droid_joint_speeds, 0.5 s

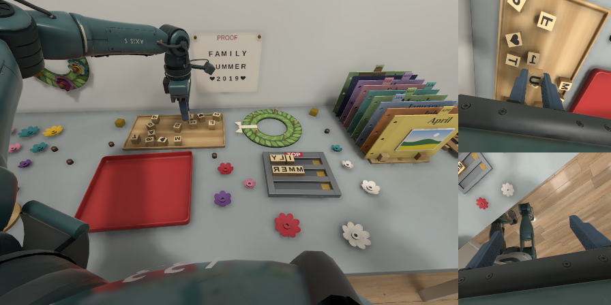R joints -6 131 38 112 -41 96 -139, 318 -269 1135, 0 0 -100, 0 -100 0, 110. L joints 108 44 -124 71 -71 75 136, 555 348 867, 0 1 -100, -91 -42 0, 23. Torso joints 309. Base. Head 21 46. Camera 105 29 1238, 65 25 -71, 36 -93 0

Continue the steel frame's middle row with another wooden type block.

[0.00, 0.00, 0.00, 0.00, 0.00, 0.00, 0.00, 0.00, -0.08, -0.27, 0.25, 0.35, -0.12, 0.01, -1.32, 0.85, 0.000, 0.000, 0.000, 0.000, 0.00, 0.00]
